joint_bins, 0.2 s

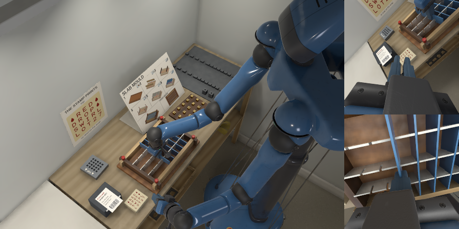R joints -24 29 62 -4 -97 58, 550 -25 78, -6 -10 -99, -57 -81 12, 3. L joints 32 12 102 57 -100 -109, 542 290 251, 49 -66 -57, -82 -14 -55, 10. Torso joints 815. Base. Camera 484 873 1580, 0 -62 -79, -100 -2 2

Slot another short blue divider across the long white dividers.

128 129 125 128 129 128 1 128 128 128 128 128 128 27 128 128 128 128
